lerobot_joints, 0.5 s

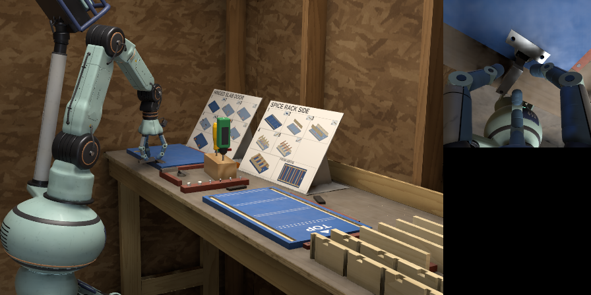R joints -35 4 119 -6 46 128, 314 227 50, 2 5 -100, 1 -100 -5, 43, tips 0 -30 147, 26 15 147, -26 15 146. Torso joints 162. Base. Camera -548 -1992 548, 46 87 -19, 88 -47 0
{"j1.pos": -34.5, "j2.pos": 4.0, "j3.pos": 118.5, "j4.pos": -6.3, "j5.pos": 45.7, "j6.pos": 127.6, "grip.pos": 31, "thumb_x.pos": 0.0, "thumb_y.pos": -30.2, "thumb_z.pos": 146.7, "index_x.pos": 25.6, "index_y.pos": 14.7, "index_z.pos": 146.7, "middle_x.pos": -25.6, "middle_y.pos": 14.6, "middle_z.pos": 146.2, "t1.pos": 161.7, "forward.pos": 0.0, "left.pos": 0.0, "turn_left.pos": 0.0}

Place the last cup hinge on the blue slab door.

{"j1.pos": -26.1, "j2.pos": -3.8, "j3.pos": 117.9, "j4.pos": -4.0, "j5.pos": 54.0, "j6.pos": 117.3, "grip.pos": 31, "thumb_x.pos": 0.0, "thumb_y.pos": -30.0, "thumb_z.pos": 147.0, "index_x.pos": 26.2, "index_y.pos": 15.0, "index_z.pos": 146.3, "middle_x.pos": -25.8, "middle_y.pos": 14.5, "middle_z.pos": 145.8, "t1.pos": 161.7, "forward.pos": 0.1, "left.pos": 0.0, "turn_left.pos": 0.0}
